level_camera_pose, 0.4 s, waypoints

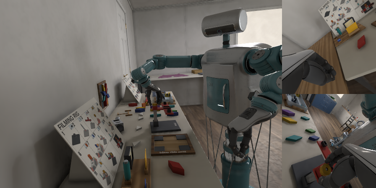R 61 286 1127, -2 100 -1, 88 2 47, 40, tips 15 19 125, 24 74 126, 6 74 125. L 275 300 506, 0 100 -1, 97 0 25, 0, tips 14 -44 124, 24 -51 125, 6 -53 125. Base. Camera 454, -2 19 98, 100 8 0
R515572532498600499588502547040t500500500i500500500m500500500 L569575377500600499597500525000t500500500i500500500m500500500 B500500500

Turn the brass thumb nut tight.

R515572532498600500589502546030t500506500i500494500m500495500 Lt501497499i500502500m500502500
